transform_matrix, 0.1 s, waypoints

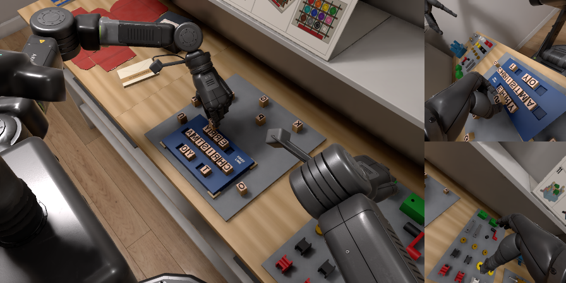R 434 -210 1032, 0 0 -100, 100 0 0, 96, tips 15 -12 123, 21 106 124, 4 106 125, -13 107 122, -28 104 102. L 458 205 871, 0 0 -100, 18 98 0, 9, tips 15 -30 125, 15 -62 126, 7 -45 62, -10 -42 56, -22 -41 51. Base. Camera 115 -338 1612, 32 52 -79, 77 -63 -11
right matrix: 0.000 1.000 -0.003 0.434 1.000 0.000 -0.001 -0.210 -0.001 -0.003 -1.000 1.032; gripper: 0.096; thumb: 0.015 -0.012 0.123; index: 0.021 0.106 0.124; middle: 0.004 0.106 0.125; ring: -0.013 0.107 0.122; little: -0.028 0.104 0.102
left matrix: -0.984 0.179 0.005 0.458 0.179 0.984 0.001 0.205 -0.004 0.002 -1.000 0.871; gripper: 0.009; thumb: 0.015 -0.030 0.125; index: 0.015 -0.062 0.126; middle: 0.007 -0.045 0.062; ring: -0.010 -0.042 0.056; little: -0.022 -0.041 0.051
base: 0.000 0.000 0.000

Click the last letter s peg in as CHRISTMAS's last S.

right matrix: 0.000 1.000 -0.002 0.434 1.000 0.000 -0.001 -0.211 -0.001 -0.002 -1.000 1.032
left matrix: -0.905 0.425 -0.003 0.454 0.425 0.905 0.005 0.218 0.005 0.003 -1.000 0.870; gripper: 0.000; thumb: 0.016 -0.040 0.122; index: 0.016 -0.053 0.123; ring: -0.009 -0.041 0.057; little: -0.021 -0.041 0.051
